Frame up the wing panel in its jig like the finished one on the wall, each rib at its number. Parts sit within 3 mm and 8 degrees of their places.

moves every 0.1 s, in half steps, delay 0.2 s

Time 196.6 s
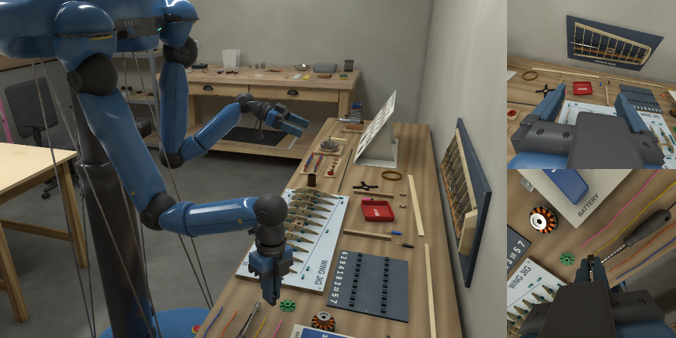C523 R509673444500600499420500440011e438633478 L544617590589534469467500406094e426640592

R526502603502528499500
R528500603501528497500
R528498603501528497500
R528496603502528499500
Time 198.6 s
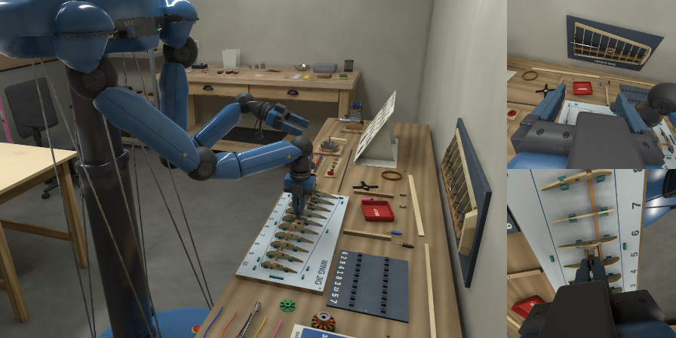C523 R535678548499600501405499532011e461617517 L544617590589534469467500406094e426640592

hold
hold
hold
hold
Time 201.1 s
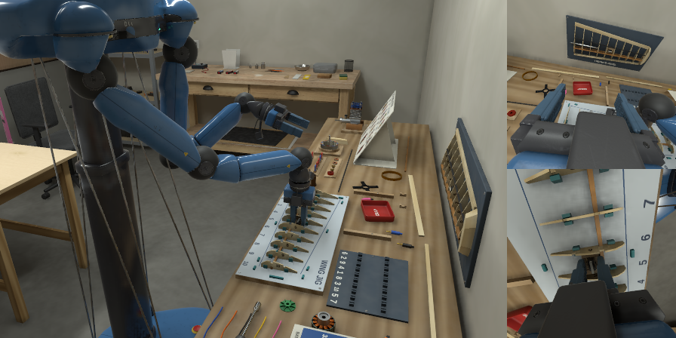C523 R535686548500600501405500532023e462617517 L544617590589534469467500406094e426640592

R491438474495490493500 L546524511472480533460
R479438446493480486500 L556530514465474540460
R471444423491472480500 L558532514464468542460
R464452411486466477500 L556532514466464542500
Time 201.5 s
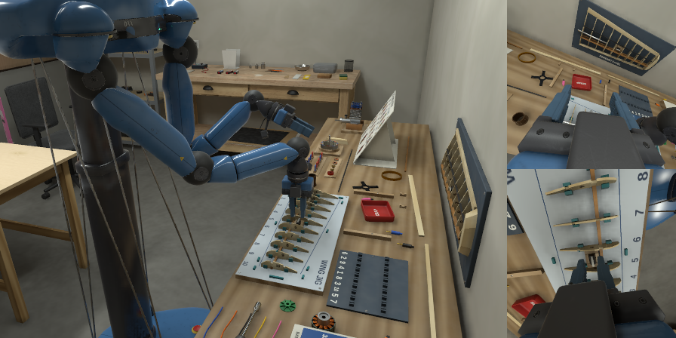C523 R534675544504600499404504527023e459620516 L552622592585546473481478404066e435641594

R462456405483464476500 L556530514467460539500
R462458405481464475500 L557530516467458539500
R464456405479464476500 L557532516469456539500
R464456405477464478500 L558532515472454535500
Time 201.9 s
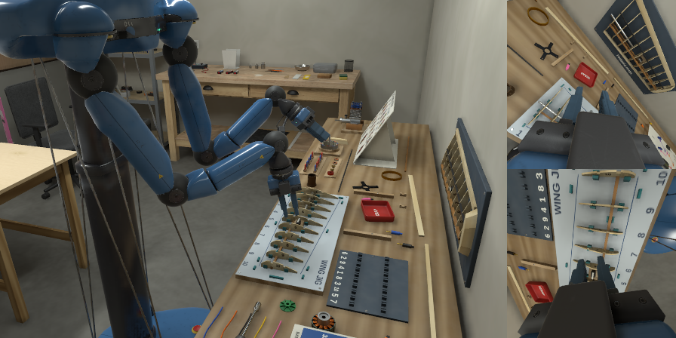C523 R526665524523597493403524500023e443632506 L565629595574564481518453414033e455640598

R464454405476466479500 L558530515476452534500
R464454405473468478500 L557528516478450533500
R462452405471468478500 L555528517479446531500
R463452407472470480500 L555528517483446529500
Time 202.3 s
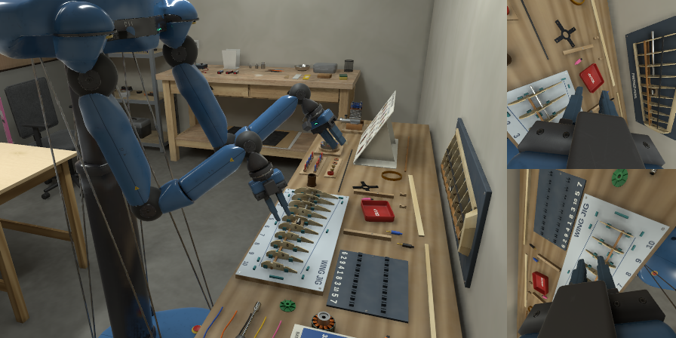C523 R519654504543589486412538470023e426638498 L578636599559580490560448439033e474634599

R463452407470472481500 L554528515484446527500
R464450409468472482500 L550526514487448524500
R462450410466472482500 L539520514493458517500
R461450408465476480500 L527512510496470512500
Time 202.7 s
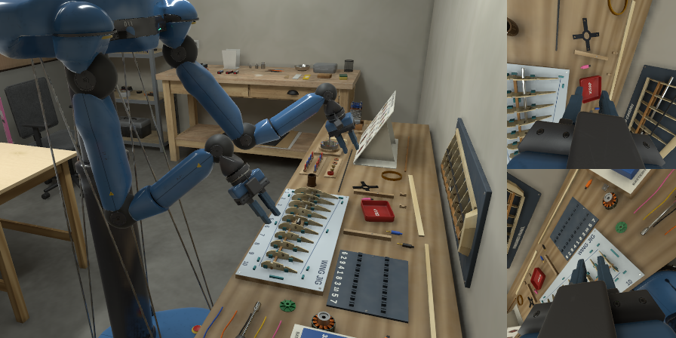C523 R510644483560577480429540443023e409641494 L590643603542591500588459477033e491625599

R461452408464478481500
R460452410462478482500 L502500499500496500500
R460450410460478484500
R462450410460480484500 L500498500
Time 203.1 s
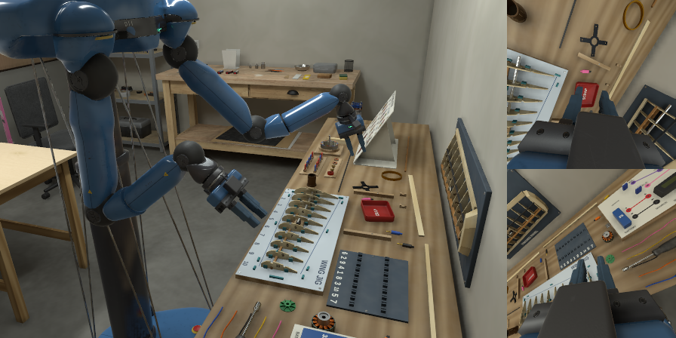C523 R502633462575561475448531421023e395640496 L595645604535594504594466495033e500618598

R462452410460484484500
R463456413460486484500
R470466432468490488500
R480478454478494493500
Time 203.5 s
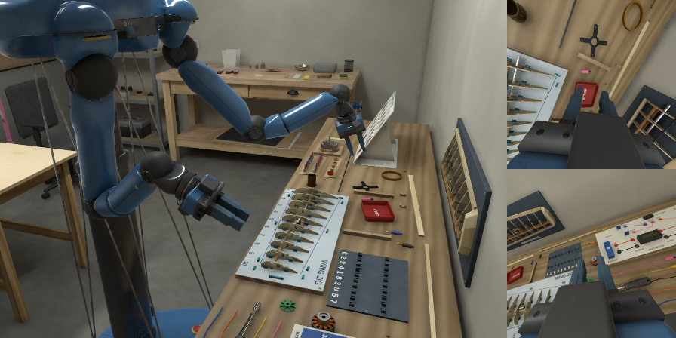C523 R493622442585543471463511408023e392639504 L595645604535594504594465495033e500619598

R490488478488498496500
hold
hold
R500500500
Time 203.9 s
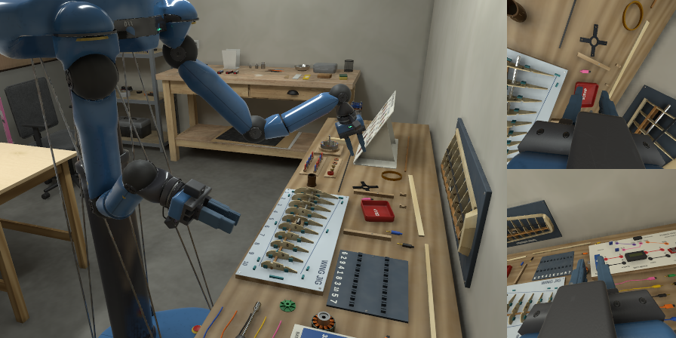C523 R489617434589534469467500406023e396640505 L595645604535594504594465495033e500619598

B500500499
B502499492
B505497479
B509495465
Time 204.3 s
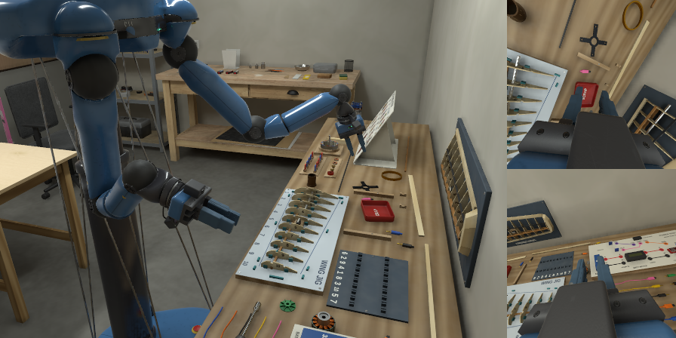C523 R489617434589534469467500406023e395640506 L595645604535594504594465495033e500619598

B513494452
B516493442
B517491435
R500500500 B518490431
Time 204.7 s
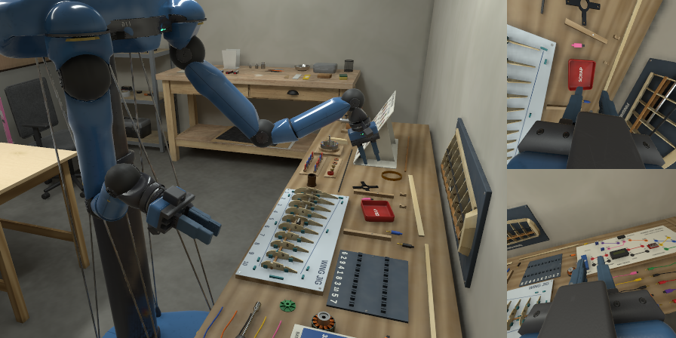C523 R478617421584534458455500411023e394640504 L604645576535594500592465484033e507619585

B518490429
B517491431
B515492437
B514493446
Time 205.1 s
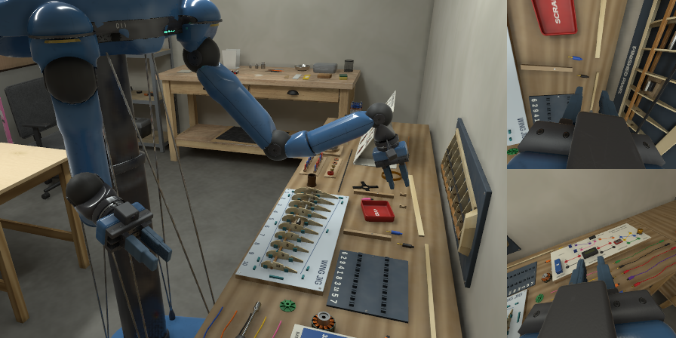C523 R454618401573534441437500422023e390640500 L611645526534594492587465464033e518619556

B511495456
B508496469
B504498484
hold
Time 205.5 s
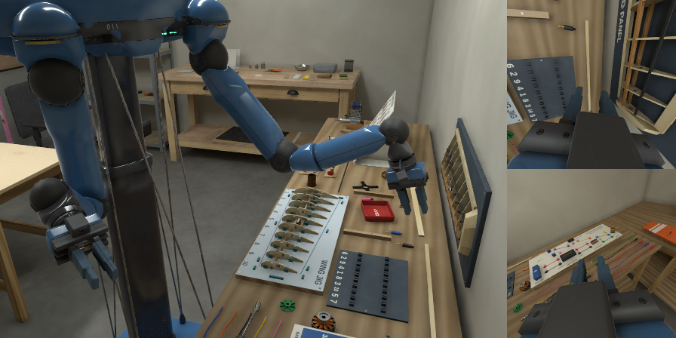C523 R434618389563534430426500433023e386640498 L608645489533594487580465451033e522619531

hold
hold
hold
hold
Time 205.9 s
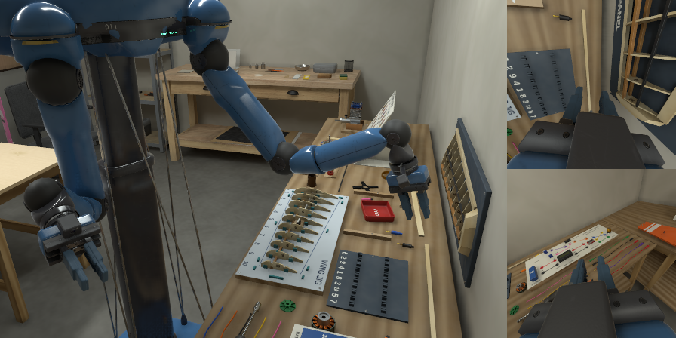C523 R432617389562534429425500434023e385640498 L608645486533594486579465450033e522619527

hold
R498504499 L500504500
R499514502e500514500 L499514502e500514500
R500528503e501532498 L499528502e500532500
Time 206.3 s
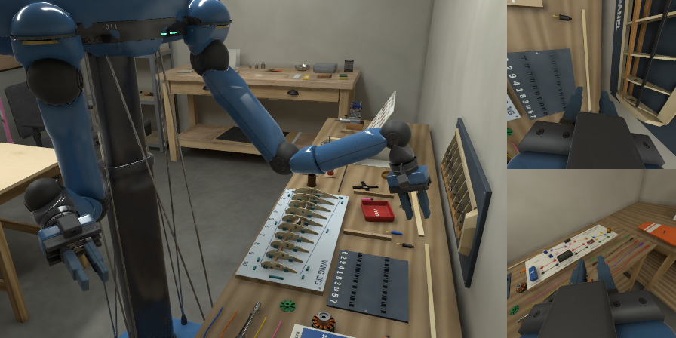C523 R432618389562534429425500434023e385640498 L608645485533594487579465450033e522619527

R502542501e500542500 L500542500e500542500
R501550498e499540507 L501550498e499544502
R500546500e499538504 L500546500e499542502
R500542500e500540503 L500542500e499540502
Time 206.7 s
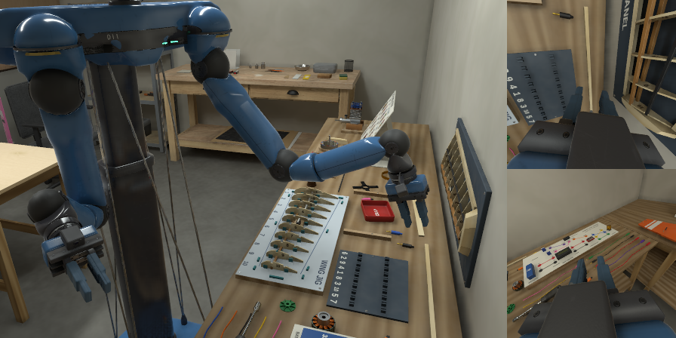C523 R432625389562534429425500434023e385645498 L608653486533594486579465450033e522625527

R499538502e500540500 L499538502e500540500
R499538502e500540500 L499538502e500540500
R500540500e500540500 L500538500e500540500
R500540500e500540500 L500540500e500540500
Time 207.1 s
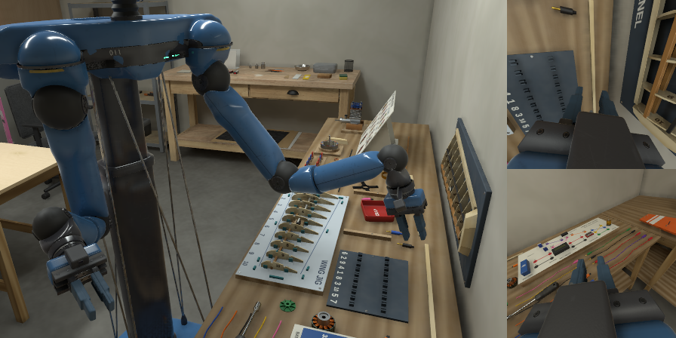C523 R432635389562534429425500434023e385654499 L608663486533594487579465450033e521634527

R500534500e501540496 L500534500e501538498
R500524500e501540490 L500522500e504534498
L500508500
hold
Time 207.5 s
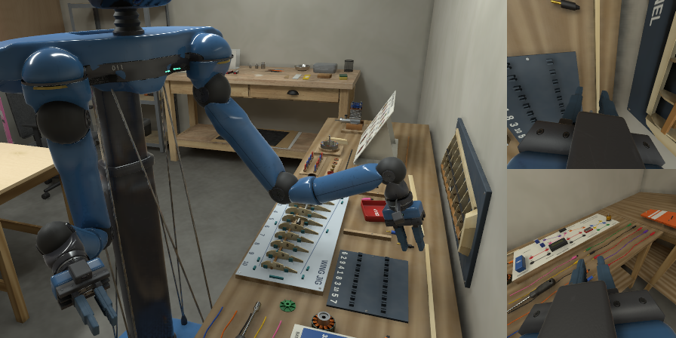C523 R432643389562534429425500434023e385663499 L608671485533594487579465450033e521643527

hold
hold
hold
L512512484499486507500
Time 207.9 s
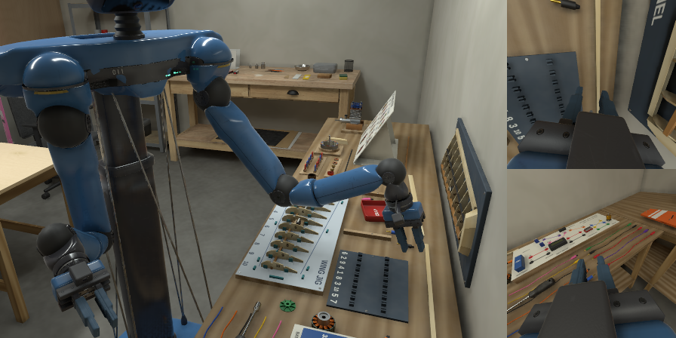C523 R432644389562534429425500434023e385666498 L608671485533594487579465450033e522645527

L525524466498474511500
L529532461498472511500
L525536469499474510500
L517532480499484504500
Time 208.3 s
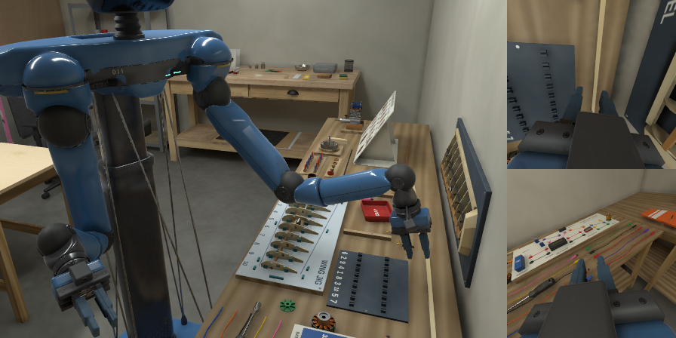C523 R432644389562534429425500434023e385666498 L611675481529595489587469461033e525641524

L509524492499496502500
L503514500
hold
hold
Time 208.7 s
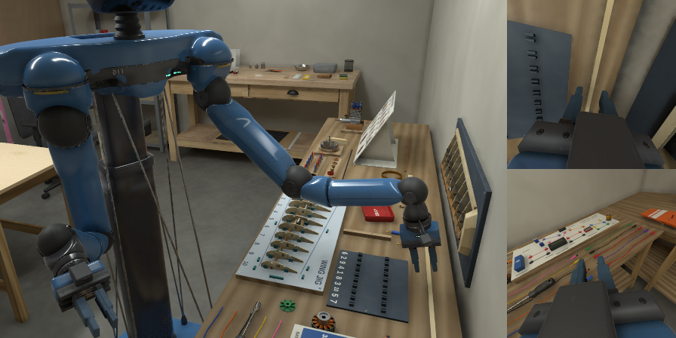C523 R432644389562534429425500434023e385666498 L614682477526596492591473469033e530634520

hold
hold
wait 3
L504516498500500500484
L508532497
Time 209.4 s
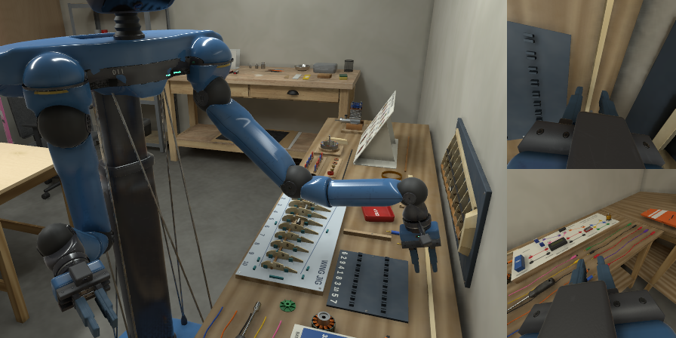C523 R432644389562534429425500434023e385666498 L614682477526596491591473469033e530634520

L511538496
L511538496
L508530497
L505518497
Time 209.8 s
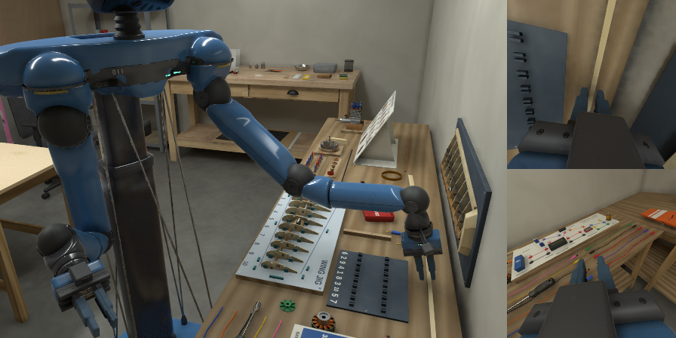C523 R432644389562534429425500434023e385666498 L616689476526596492591473469017e531633520

hold
L500502500
L499500502498500499483
hold
